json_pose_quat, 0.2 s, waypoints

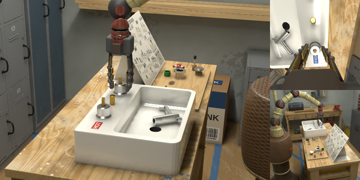R 512 453 1015, -1 0 -100, 92 40 -1, 51. Base. Camera -470 1630 1606, 57 -73 -37, -79 -62 2
{"arm": {"position": [0.512, 0.453, 1.015], "rotation": [0.002, -0.548, -0.837, 0.004], "gripper": 0.051}, "base": [0.000, 0.000, 0.000]}

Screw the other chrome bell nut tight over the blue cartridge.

{"arm": {"rotation": [0.003, -0.336, -0.942, 0.001]}}
